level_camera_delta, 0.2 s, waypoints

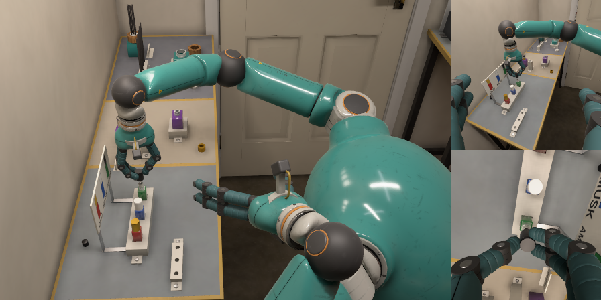R -211 814 854, -2 100 0, -96 -2 -27, 9, tips 0 -14 145, 12 11 146, -12 13 146. L 28 563 559, -45 33 83, 89 17 42, 126, tips 0 75 145, 12 -74 147, -12 -74 147. Base. Camera 937, 0 66 75, 100 0 0

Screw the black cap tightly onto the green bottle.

R500506501501500501491t500511495i500492497m500491496 L500500500 B500500500
